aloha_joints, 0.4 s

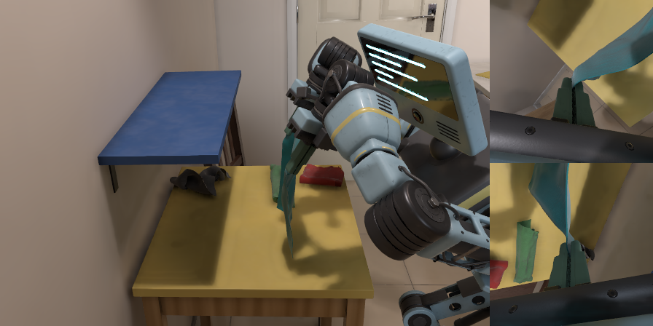R joints 157 23 -68 98 -91 110 134, 535 -89 267, 51 1 -86, 75 49 45, 2. L joints 160 28 -72 100 92 -107 6, 535 116 267, 51 1 -86, -79 -41 -47, 2. Torso joints 175. Base. Camera 563 1013 715, 7 -90 -44, -100 -6 -5
[2.796, 0.493, -1.264, 1.743, 1.605, -1.874, 0.104, 0.02, 2.732, 0.407, -1.181, 1.715, -1.597, 1.924, 2.342, 0.02, 0.175, 0.000, 0.000, 0.000]

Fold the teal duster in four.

[2.795, 0.493, -1.264, 1.744, 1.604, -1.874, 0.103, 0.03, 2.732, 0.407, -1.181, 1.715, -1.597, 1.924, 2.343, 0.03, 0.175, 0.000, 0.000, 0.000]
